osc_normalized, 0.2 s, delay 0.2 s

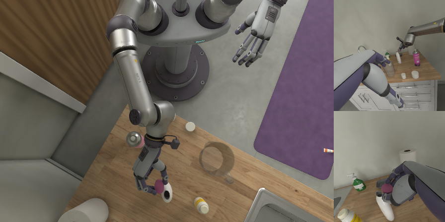R 777 -197 199, 71 29 -64, 46 -88 10, 29, tips 16 27 137, 24 73 138, 5 71 138, -11 28 71. L 361 116 291, 21 -42 -88, -91 23 -33, 106, tips 17 12 136, 28 -115 137, 6 -116 138, -18 -116 134. Camera 688 -160 1054, -18 2 -98, 12 99 0

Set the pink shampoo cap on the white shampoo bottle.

[0.067, 0.039, -0.017, -0.001, 0.022, 0.018, 0.75, 0.005, 0.016, -0.008, 0.000, -0.009, -0.007, 0.000, -0.008, -0.003, 0.000, 0.000, 0.000, 0.000, 0.000, 0.000, 0.000, 0.000, 0.000, -1.00, 0.000, 0.000, 0.000, 0.000, 0.000, 0.000, 0.000, 0.000, 0.000, 0.000, 0.000, 0.000]
